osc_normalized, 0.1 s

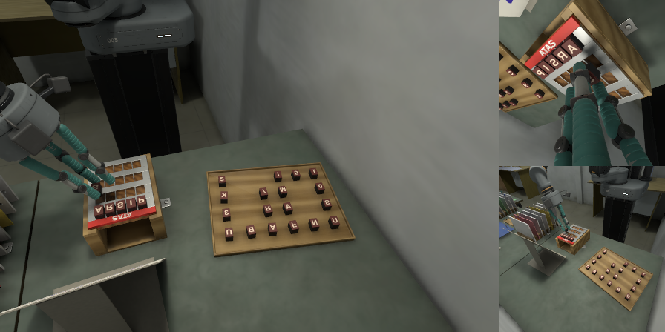R 565 -90 126, 0 39 -92, -2 -92 -39, 26. Camera 1000 28 562, -65 27 -71, 34 94 5

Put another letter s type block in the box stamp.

[-0.001, 0.001, -0.012, 0.000, 0.000, 0.000, 0.66]
